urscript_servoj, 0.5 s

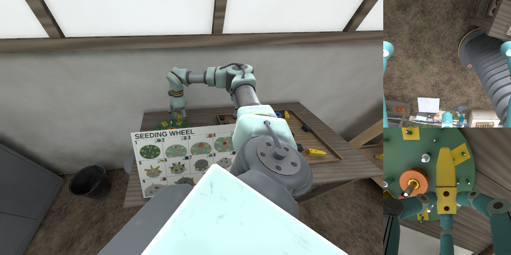R joints 90 63 -100 84 -118 96 -56, 502 -461 933, -1 0 -100, -68 -73 1, 26, tips 0 -23 146, 19 10 146, -16 9 146. L joints 118 35 -93 90 -113 128 -79, 497 189 1209, 0 0 -100, 0 -100 0, 142, tips 0 82 147, 71 -41 147, -71 -41 147. Torso joints 405. Base. Head -50 46. Camera 78 -63 1441, 44 -53 -72, -77 -64 0
servoj([1.5643, 1.0974, -1.7480, 1.4582, -2.0546, 1.6709, -0.9702]) # right
rq_move(209) # right
set_thumb([0.000, -0.023, 0.146]) # right
set_index([0.019, 0.010, 0.146]) # right
set_middle([-0.016, 0.009, 0.146]) # right
servoj([2.0593, 0.6087, -1.6318, 1.5702, -1.9677, 2.2354, -1.3768]) # left
rq_move(0) # left
set_thumb([0.000, 0.082, 0.147]) # left
set_index([0.071, -0.041, 0.147]) # left
set_middle([-0.071, -0.041, 0.147]) # left
set_torso([0.405])
set_base([0.000, 0.000, 0.0000])
set_head([-0.8727, 0.8020])

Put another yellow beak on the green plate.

servoj([1.4724, 0.7194, -1.7187, 0.8925, -1.9806, 1.6233, -1.1199]) # right
rq_move(237) # right
set_thumb([0.000, -0.016, 0.144]) # right
set_index([0.012, 0.004, 0.143]) # right
set_middle([-0.012, 0.006, 0.144]) # right
servoj([2.0605, 0.6094, -1.6296, 1.5751, -1.9668, 2.2364, -1.3726]) # left
set_base([0.000, 0.000, 0.0003])
